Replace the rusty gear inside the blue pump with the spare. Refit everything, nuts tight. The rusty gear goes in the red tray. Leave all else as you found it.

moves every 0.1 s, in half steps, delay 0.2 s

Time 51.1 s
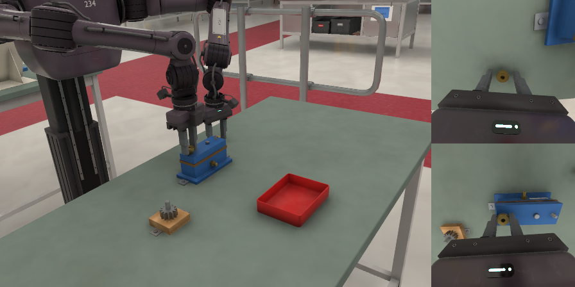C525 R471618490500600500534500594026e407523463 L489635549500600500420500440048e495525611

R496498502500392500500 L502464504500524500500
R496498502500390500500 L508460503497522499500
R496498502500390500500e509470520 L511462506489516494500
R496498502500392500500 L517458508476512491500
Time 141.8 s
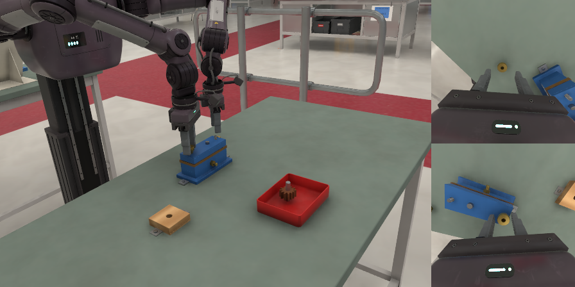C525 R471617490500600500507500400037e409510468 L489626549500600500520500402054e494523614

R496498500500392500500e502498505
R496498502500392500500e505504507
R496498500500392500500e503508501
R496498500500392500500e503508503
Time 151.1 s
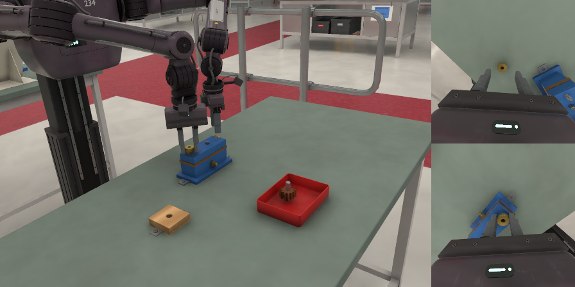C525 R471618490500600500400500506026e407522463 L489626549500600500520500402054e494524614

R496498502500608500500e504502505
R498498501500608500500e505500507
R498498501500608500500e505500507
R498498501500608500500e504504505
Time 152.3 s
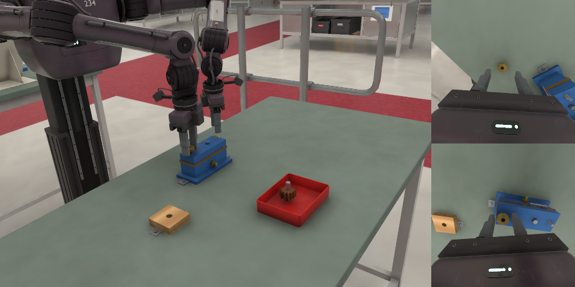C525 R471618490500600500540500592037e407522463 L489626549500600500520500402054e494524614

hold
R496498500500454500500
R496498500500410500500
R496498502500394500500
R496498502500392500500e506466515
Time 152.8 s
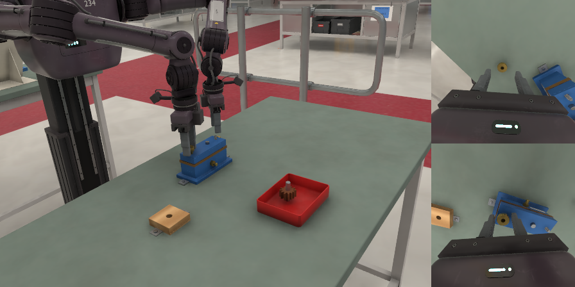C525 R471618490500600500498500600037e407520464 L489626549500600500520500402054e494524614

R497498499500392500500
R497498499500392500500
R498498501500392500500
R496498500500392500500
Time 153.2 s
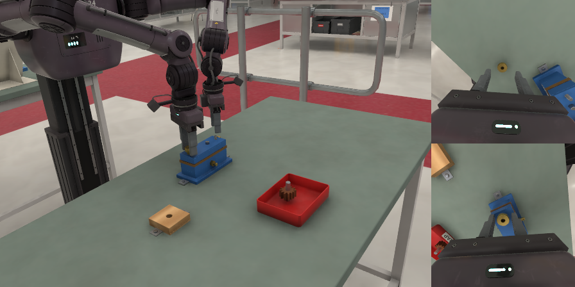C525 R471618490500600500425500566037e408513467 L489626549500600500520500402054e494524614

R496498500500392500500e503494507
R497498499500392500500e502510499
R497500499500394500500
R497498499502392499500e502498504
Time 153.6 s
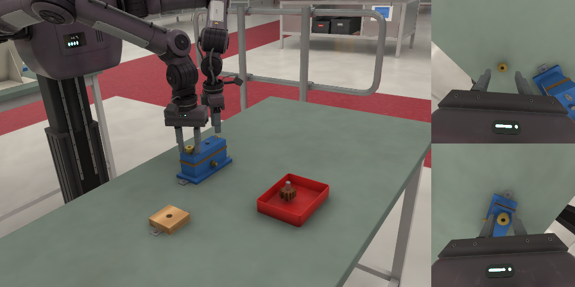C525 R471618490499600500400499490037e409511468 L489626549500600500520500402054e494524614

R496498502500392500500e500504500
R496498500500392500500e503508503
R496498500500392500500e501500502
R497498499500392500500e501502502
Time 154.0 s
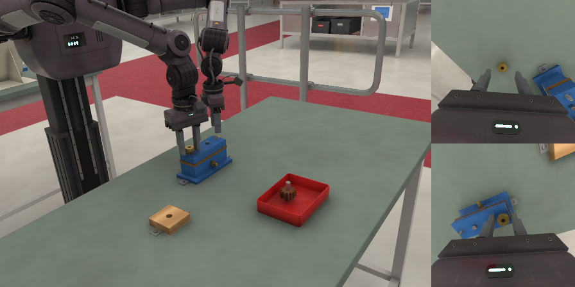C525 R471618490499600500431499427037e409511468 L489626549500600500520500402054e494524614

R496500500500392500500e504506505
R496500502500392500500e501502502
R498498501502392499500e500502500
R497498499500392500500e501500502
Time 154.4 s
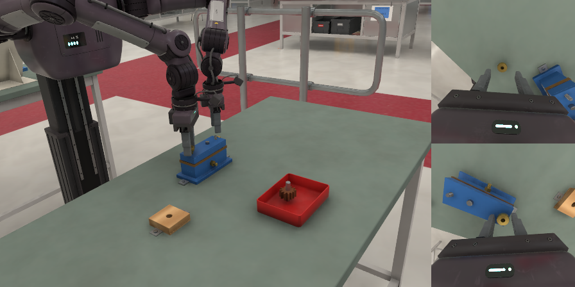C525 R471618490500600500517500401037e409510468 L489626549500600500520500402054e494524614

R497498499500392500500e504506505
R496500502500392500500e503508503
R496498500500392500500e501502502
R497498499500392500500e502500504
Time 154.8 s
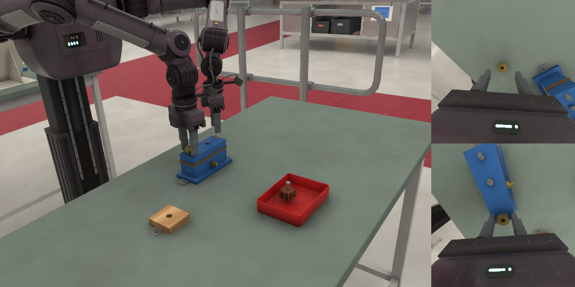C525 R471618490500600500577500437037e409511468 L489626549500600500520500402054e494524614

R497498499500392500500e503496507
R496498502500392500463
R496498502500392500500
R496498500500406500500
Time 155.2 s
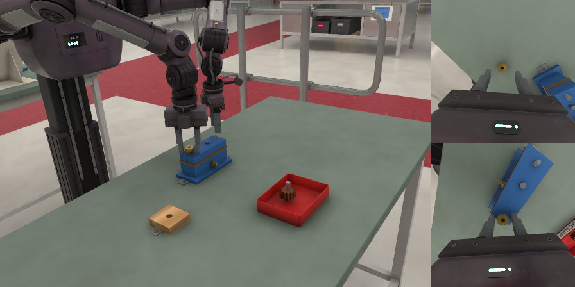C525 R471618490500600500597500523037e409508470 L489626549500600500520500402054e494524614

R497498499500482500500
R497498499500566500500
R497498499502602499500
R497498499500608500500
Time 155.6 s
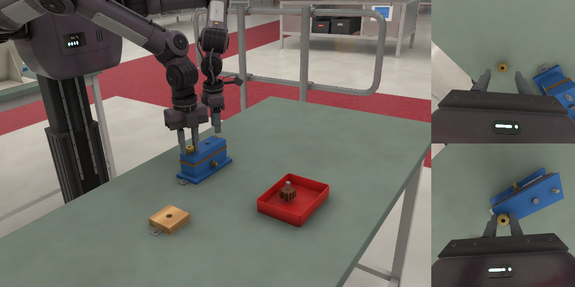C525 R471618490500600500596500528026e409507471 L489626549500600500520500402054e494524614

R497498499500608500500
R497498499500608500500
R497498499500608500500
R497498499500610500500
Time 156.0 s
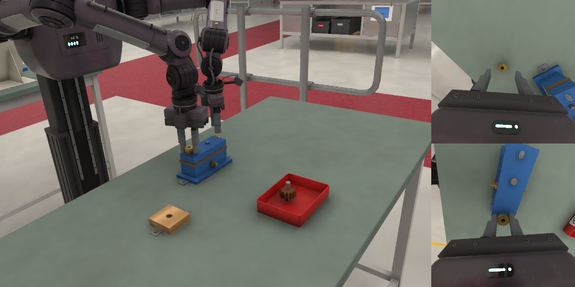C525 R471618490500600500580500441026e408514466 L489626549500600500520500402054e494524614

R496498500500608500500
R496498500500608500500
R496498500500608500500e500516500
R496498500500608500500e503500503
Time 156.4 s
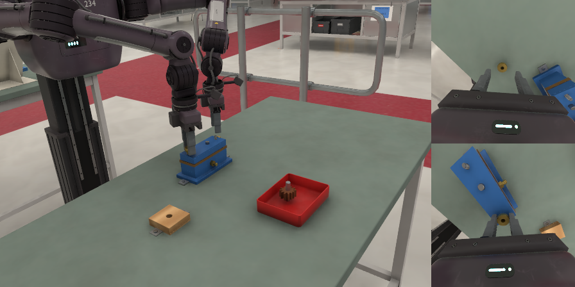C525 R471618490500600500511500401026e407521463 L489626549500600500520500402054e494524614

R496498500500608500500e503500503
R496498500500608500500e502502505
R496498500500608500500e503498507
R496498500500608500500
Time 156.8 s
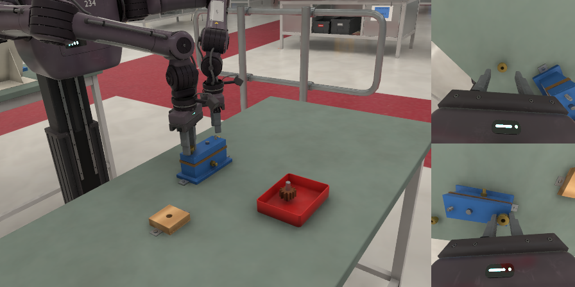C525 R471618490500600500435500424026e407522463 L489626549500600500520500402054e494524614

R496498500500608500500
R496498502500608500500e505500507
R496498502500608500500e507486510
R496498502500608500500e506488508
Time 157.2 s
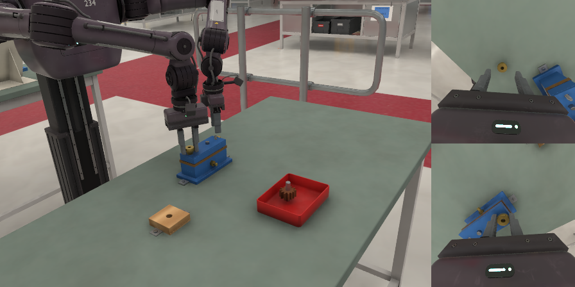C525 R471618490500600500401500486026e406523463 L489626549500600500520500402054e494523614

R496498502500608500500e504500505
R497498499500608500500e503504503
R497498499500610500500e504504505
R496498500500610500500e503504503
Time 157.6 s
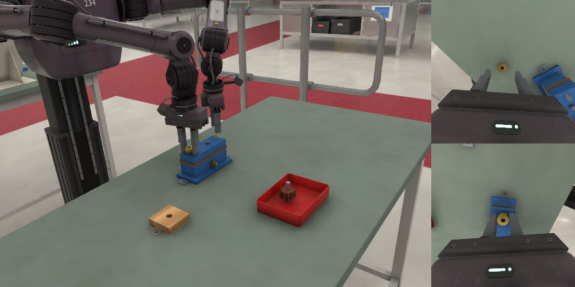C525 R471618490500600500421500562026e407522463 L489626549500600500520500402054e494524614

R496498500500612500500e503504503
R496498500500612500500e503504503
R497498499500610500500e503508503
R497498499500604500500
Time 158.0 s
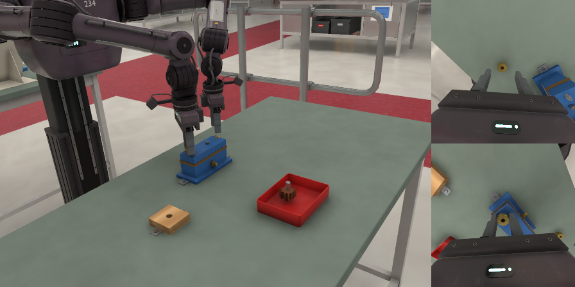C525 R471618490500600500501500600027e407522463 L489626549500600500520500402054e494524614

R496500500500566500500
hold
hold
hold
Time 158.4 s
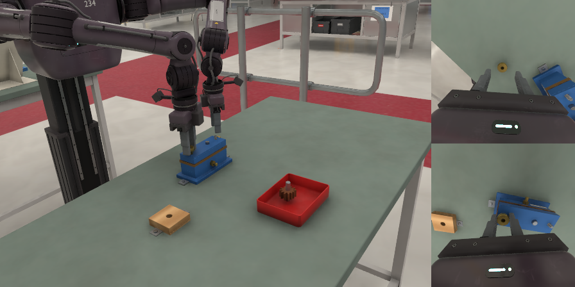C525 R471618490500600500539500592026e406525463 L489626549500600500520500402054e494524614

L498502501500492500500
L498508501500484500500
L496512502500478500500
L496516502500474500500
L498516501499472498500
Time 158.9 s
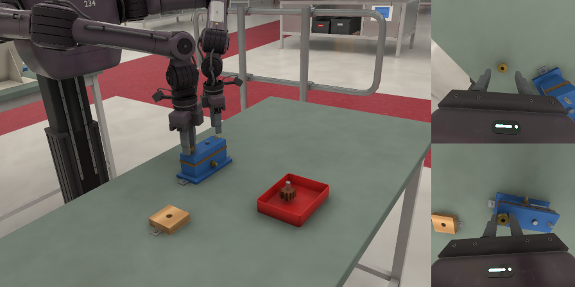C525 R471618490500600500539500592026e406525463 L489628549500600500527500404054e494525614

L498516501499474498500
L498520501500482500500
L496524502500490500500e506500484
L496526502e506500484
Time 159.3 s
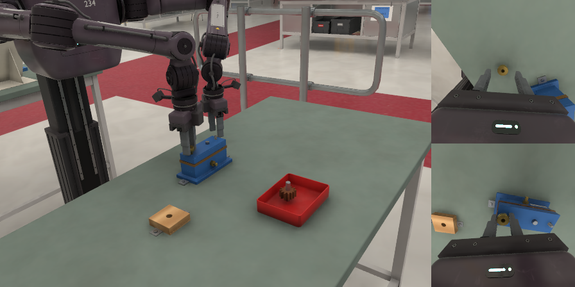C525 R471618490500600500539500592026e406525463 L489632549500600500547500412054e494526613

L498522501e502508486
L496514502
hold
hold
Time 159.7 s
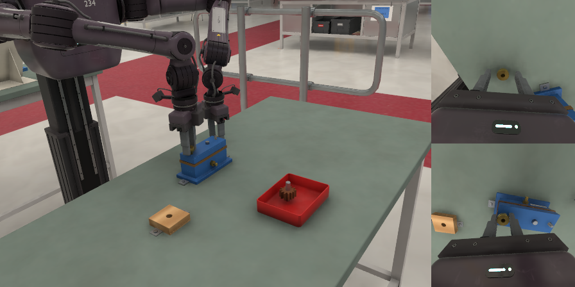C525 R471618490500600500539500592026e406524463 L489637549500600500548500412054e495527611

R497500499499502498513 L497498499500500500460
L497498499500500500460
L497498499500500500460
hold
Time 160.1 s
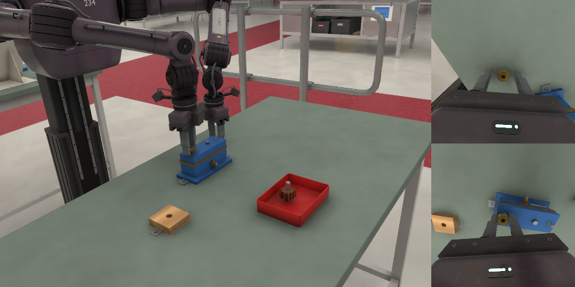C525 R471618490500600500539500592026e406524463 L489637549500600500548500412054e495527611

L498498501500500500460
L498498501500500500463
hold
R496496502
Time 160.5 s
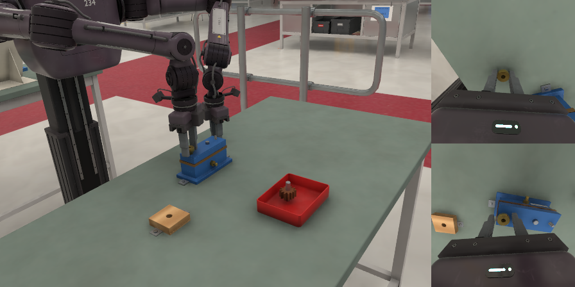C525 R471618490500600500540500592039e406525463 L489637549500600500548500412025e495527611

hold
hold
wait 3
R496478502500484500500e504472505
R496458500500468500500e504448509 L497494499
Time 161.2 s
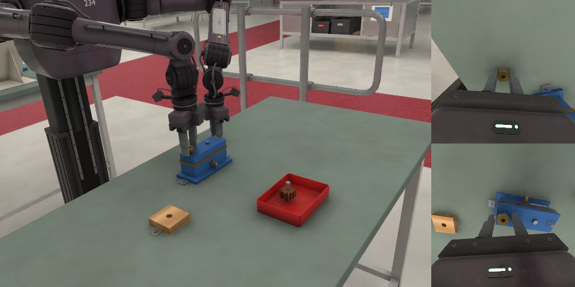C525 R471618490500600500540500592039e406525463 L489637549500600500548500412025e495527611

R494450496500462500500e501450506 L497476499500490500500
R490452493500458500540e496460502 L498456501500478500500
R484460483493454499540 L496440502500460500500
R480472474482450495540 L496430500502444499500
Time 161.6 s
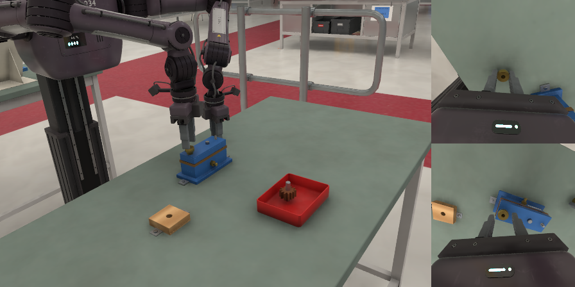C525 R471610489500600500518500598039e405514463 L489634549500600500553500415025e494526613

R475482467477446493540 L497426497502436499500
R471486460477442493540 L498428495500434500500
R471488458476442491540e473462484 L498438486500434500500
R468490457474442492540e471460484 L498448475500434500500e508480479
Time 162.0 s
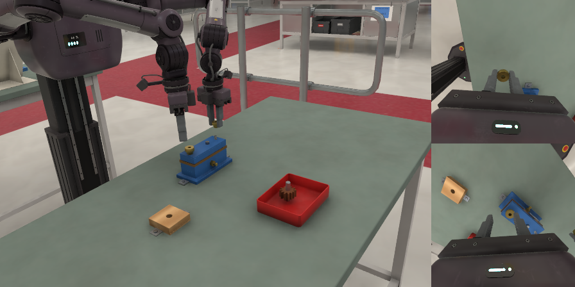C525 R466604484506599488478513597060e401506459 L489619549500600500583500444025e493523618

R469490459474442492528 L496460462500434500500e514476459
R471488458474442492500 L498470451501434502500e519474448
R471490458474440492500 L497484440501434502500e520478436
R471488460474440492500 L498492431500434500500e518474422
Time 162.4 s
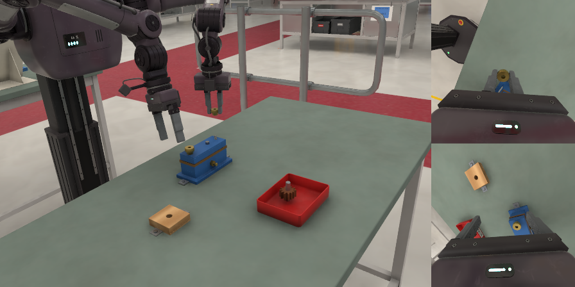C525 R460602475521595475441533573110e393497455 L489609542500600500600500491025e495518611

R470488463476442491500 L499496428499434498500e514478417
R471488465476442491500e434492459 L500496426499434498500e510480419
R471488465474440490500e414522440 L498500426500432500500e506484419
R471488465474442490500e396544432 L498502431500434500500e504494424
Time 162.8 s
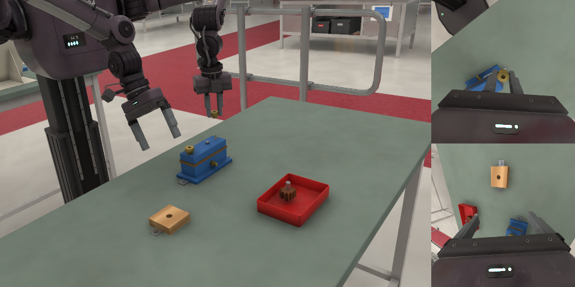C525 R454600465542586471417549527110e380492448 L489607525500600500589500546025e498513593

R471490469477446493500e387554438 L498512446500442500500
R475490474480452494500e390552455 L498520466497452499500
R483492481484464494500e415544472 L499524487497462499500
R489494490489476496500e443534484 L499522498500472500500
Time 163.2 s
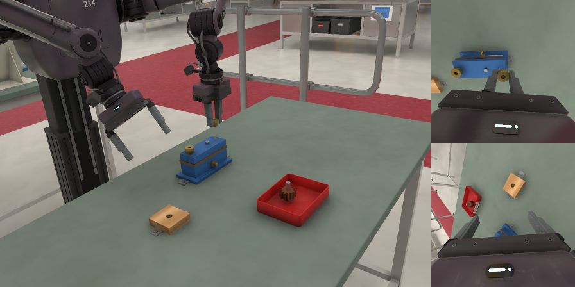C525 R449598458556579476417555488110e356502436 L489610513500600501564500577025e498514581

R495496498495488498500e473520492 L499514503500486500500
hold
hold
hold
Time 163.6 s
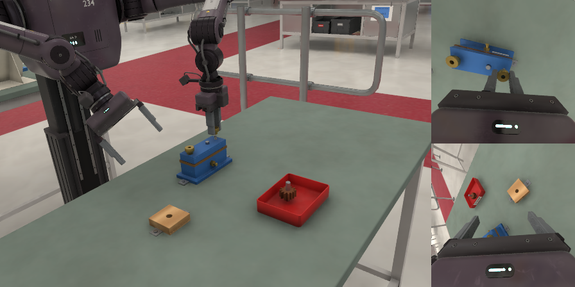C525 R447597456561576480422555472110e348506434 L489614512500600500550500587025e498516580

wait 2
R499498503 L499498503
hold
L499498503
hold
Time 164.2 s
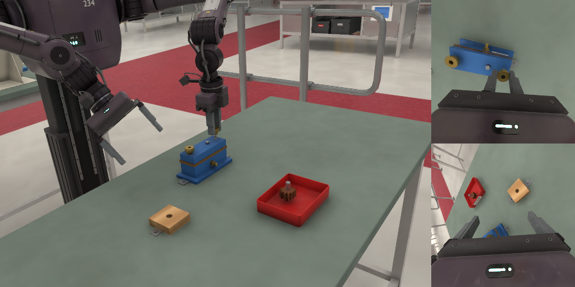C525 R447597456561576480422555472110e348506434 L489614513500600500550500587025e498516580

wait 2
L498502501
L499508503
L499510503
L498510501
L498510501
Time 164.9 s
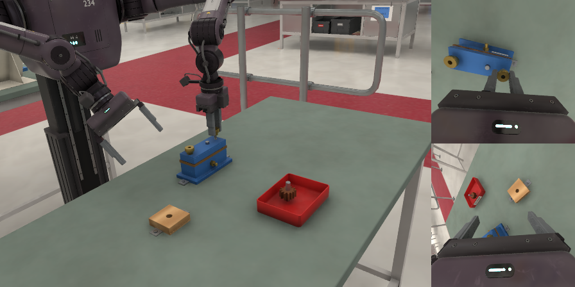C525 R447597456561576480422555472110e348506434 L489615513500600500550500587025e498517580

L498508501
hold
hold
hold
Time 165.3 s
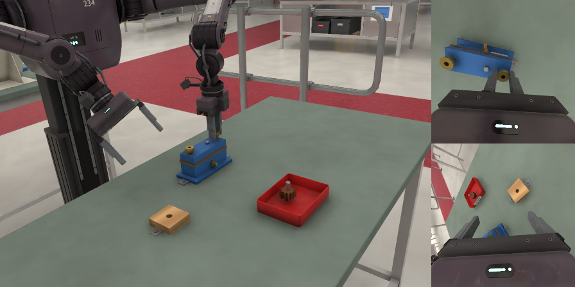C525 R447597456561576480422555472110e348506434 L489617513500600500550500587025e498518579

L498502501500546500500
L498502501500592500500
L498502501500606500500e497482488
L498502501500608500500
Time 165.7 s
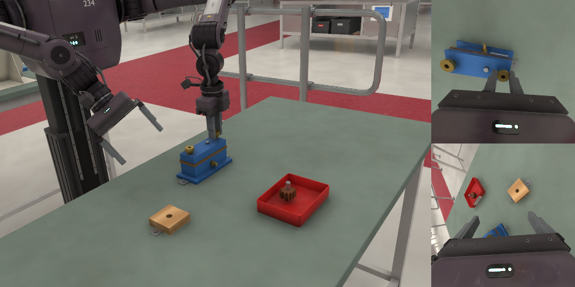C525 R447597456561576480422555472110e348506434 L489617513500600500569500573025e498517579

L499502503500610500500e495482485
L499502503500610500500
L499502503500610500500e494478487
L499502503500610500500
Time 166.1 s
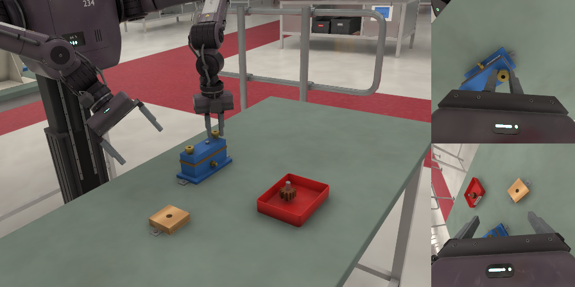C525 R447597456561576480422556472110e348506434 L489617513500600500600500500025e497512578

L499502503500610500500e497498488
L499502503500608500500
L499502503500608500500e500506496
L499502503500608500500
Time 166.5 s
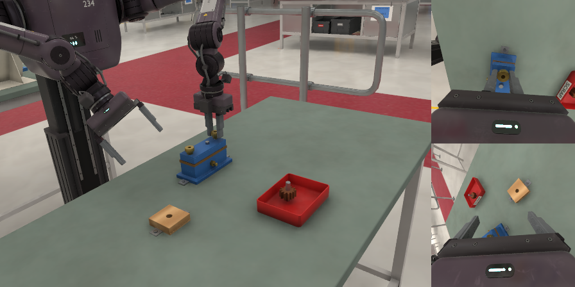C525 R447597456561576480422556472110e348506434 L489617513500600500568500427025e497509576

L498502501500608500500e499504494
L498502501502610499500
L498502501500608500500e499498494
L498502501500608500500e502506499
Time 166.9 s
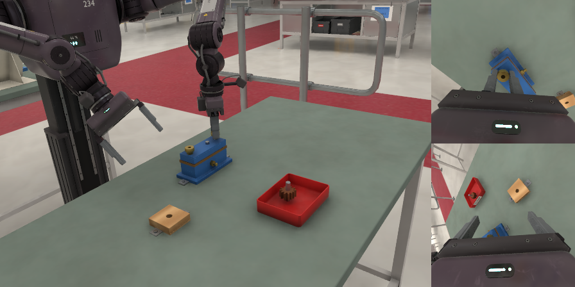C525 R447597456561576480422555472110e348507434 L489617513500600500493500400025e497509576

L498502501500610500500
L498502501500610500500e501508497
L498502501500610500500
L498502501500610500500e501504497
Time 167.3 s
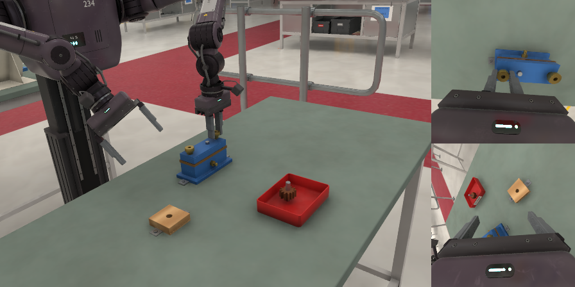C525 R447597456561576480422555472110e348507434 L489617513500600500422500437025e497509576

R498498501 L498502501500608500500
L498502501500608500500e500504496
L498502501500610500500
L498502501500610500500e499500494
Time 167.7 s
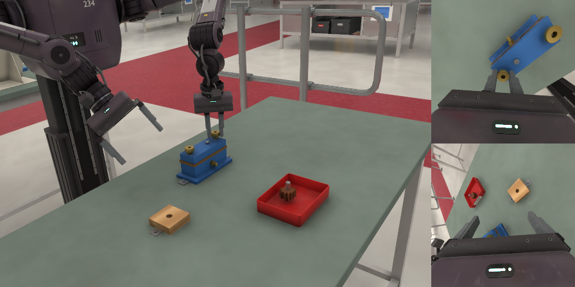C525 R447597456561576480422555472110e348506434 L489617513500600500401500514025e497509576

L498502501500608500500e502506499
L498504501500608500512
L498504501500610500500
L498504501500602500500
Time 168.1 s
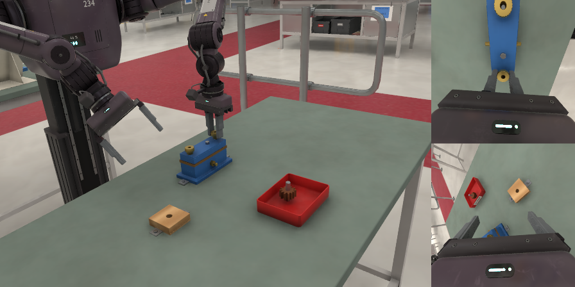C525 R447597456561576480422555472110e348506434 L489617513500600500451500587025e497509576

L498502501500562500500
L498500501500522500500
hold
hold
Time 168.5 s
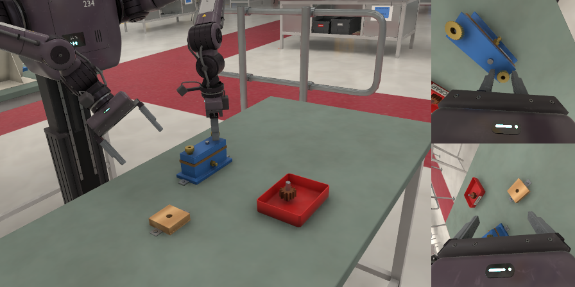C525 R447597456561576480421555472110e348506434 L489618512500600500498500600037e496506574

hold
hold
hold
hold
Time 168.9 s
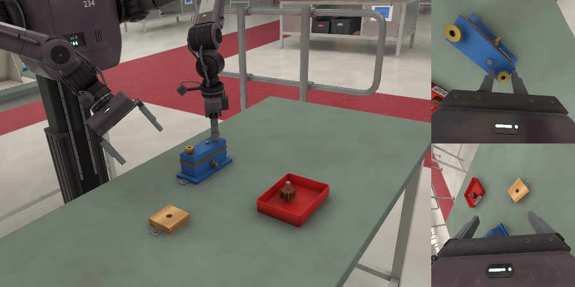C525 R447597456561576480422555472110e348506434 L489617513500600500498500600037e496506574

L499500503
hold
L499500503
L499500503
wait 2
L498500501500456500500
L498498501500410500500
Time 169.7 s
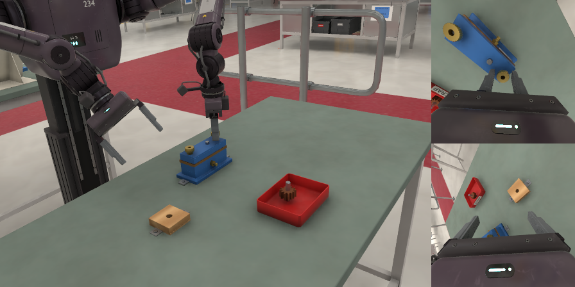C525 R447597456561576480422555472110e348506434 L489618513500600500493500600037e496506574

L499498503500394500500
L499498503499392498500
L499500503499392498500e504520505
L496498502500392500500
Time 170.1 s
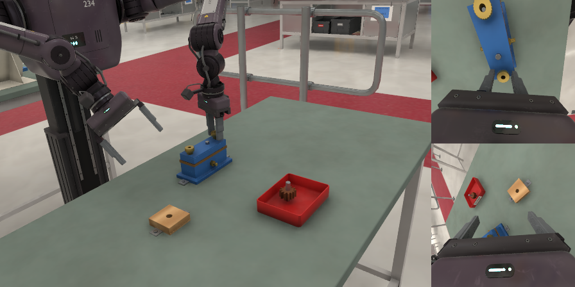C525 R447597456561576480422555472110e348506434 L489618513500600500431500572037e497511577

L498498501500392500500
L498500501500392500500
L498498501500392500500e503518501
L499498503499392498500
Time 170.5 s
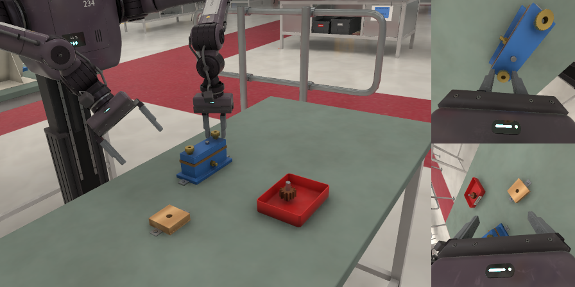C525 R447597456561576480422555472110e348506434 L489618513500600500400500499037e498516579

L499498503499392498500
L496500502500392500500
L498498501498392501500e498514501
L498498501500392500500
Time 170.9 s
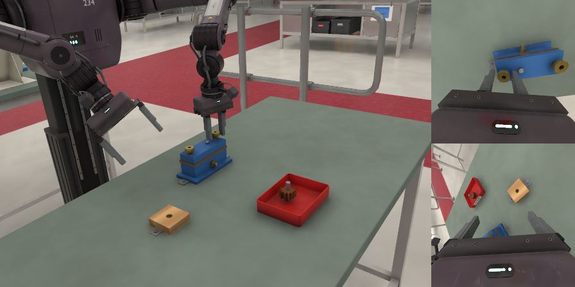C525 R447597456561576480422555472110e348506434 L489618513500600500441500419037e499520580

L498496501500392500500
L498496501500392500500
L499500503500392500500e500504496
L498500501500392500500e501492493
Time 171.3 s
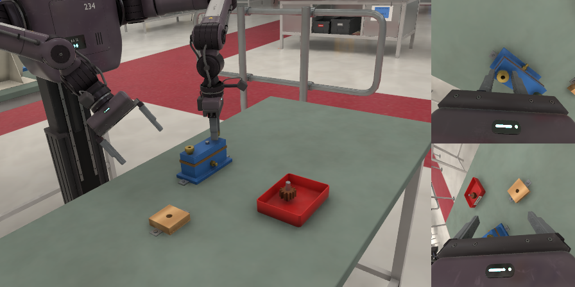C525 R447597456561576480422556472110e347507434 L489617513500600500509500400037e499524582

L498500501500392500500
Re503502501 L497502503500394500500e500504496
L498498501500392500500e499494494
L497496499500392500500
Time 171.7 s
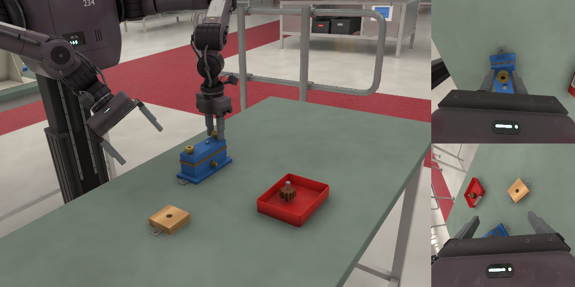C525 R447597456561576480422556472110e348506434 L489618513500600500578500438037e499523581

L498498501500392500500e500498496
L497500503500392500500
L498496501500392500500e501504497
L499498503500392500463
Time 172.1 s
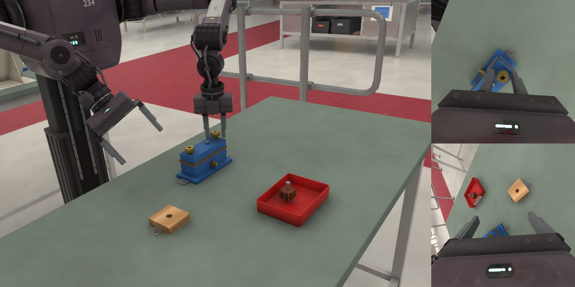C525 R447597456561576480422555472110e348506434 L489617513500600500597500525037e499523581

L498496501500392500500
L497498503500406500500
L498500501500482500500e499500494
L498500501500564500500e499474487
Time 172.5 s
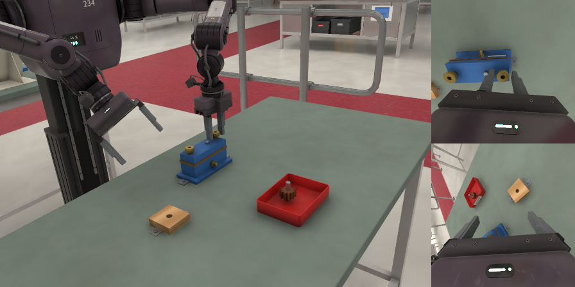C525 R447597456561576480422555472110e348506434 L489617513500600500560500580037e499526582

L498498501500602500500e501464487
Re502506499 L499498503499610498500
L499498503499610498500e498478490
L499498503500608500500
